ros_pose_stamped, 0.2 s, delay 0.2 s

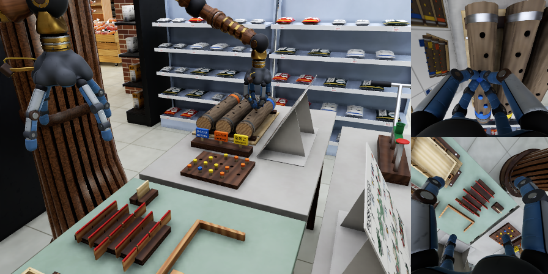R 474 -422 339, 0 0 -100, 0 100 0, 195, tips 0 -110 179, 109 0 179, 0 109 179, -109 0 179. L 608 489 138, 0 0 -100, -68 -73 0, 10, tips 0 15 179, 15 0 179, 0 -15 179, -15 0 178. Base. Camera 1100 -882 621, -45 79 -41, 87 48 -2
right_pose: {position: {x: 0.4739, y: -0.4216, z: 0.3393}, orientation: {x: 0.000, y: -1.000, z: 0.000, w: 0.001}}
right_gripper: {position: 0.1954}
right_thumb: {thumb_x: 0.0000, thumb_y: -0.1096, thumb_z: 0.1789}
right_index: {index_x: 0.1094, index_y: 0.0000, index_z: 0.1790}
right_middle: {middle_x: 0.0000, middle_y: 0.1094, middle_z: 0.1790}
right_ring: {ring_x: -0.1094, ring_y: 0.0000, ring_z: 0.1790}
left_pose: {position: {x: 0.6085, y: 0.4892, z: 0.1378}, orientation: {x: -0.930, y: 0.368, z: 0.001, w: 0.001}}
left_gripper: {position: 0.0101}
left_thumb: {thumb_x: 0.0000, thumb_y: 0.0147, thumb_z: 0.1786}
left_index: {index_x: 0.0148, index_y: 0.0005, index_z: 0.1785}
left_middle: {middle_x: 0.0000, middle_y: -0.0150, middle_z: 0.1787}
left_ring: {ring_x: -0.0150, ring_y: 0.0000, ring_z: 0.1784}
base: {forward: 0.0000, left: 0.0000, turn_left: 0.000}

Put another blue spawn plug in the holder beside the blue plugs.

left_pose: {position: {x: 0.6087, y: 0.4888, z: 0.1283}, orientation: {x: -0.930, y: 0.368, z: 0.001, w: 0.000}}
left_gripper: {position: 0.0000}
left_thumb: {thumb_x: 0.0000, thumb_y: 0.0065, thumb_z: 0.1742}
left_index: {index_x: 0.0038, index_y: 0.0011, index_z: 0.1725}
left_middle: {middle_x: 0.0006, middle_y: -0.0040, middle_z: 0.1727}
left_ring: {ring_x: -0.0039, ring_y: 0.0000, ring_z: 0.1723}
base: {forward: -0.0001, left: 0.0000, turn_left: 0.000}
